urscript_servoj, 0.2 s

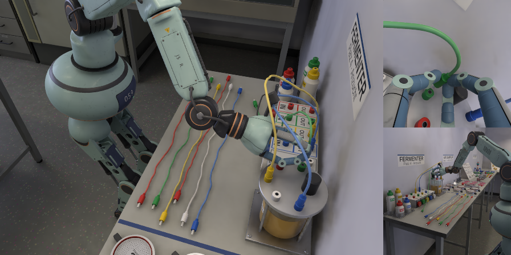R joints 33 46 88 -48 -48 117, 699 -305 232, 97 2 -24, 4 -99 9, 6, tips 0 -18 146, 6 5 142, -5 5 143. Torso joints 289. Base. Camera 602 -827 756, -23 69 -69, 95 31 -1
servoj([0.5741, 0.8095, 1.5394, -0.8429, -0.8364, 2.0384])
rq_move(244)
set_thumb([0.000, -0.018, 0.146])
set_index([0.006, 0.005, 0.142])
set_middle([-0.005, 0.005, 0.143])
set_torso([0.289])
set_base([0.000, 0.000, 0.0000])

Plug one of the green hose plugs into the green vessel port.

servoj([0.5711, 0.8172, 1.5335, -0.8361, -0.8357, 2.0324])
rq_move(245)
set_thumb([0.000, 0.003, 0.134])
set_index([-0.011, -0.006, 0.129])
set_middle([0.014, -0.008, 0.127])
set_base([0.000, 0.000, 0.0004])
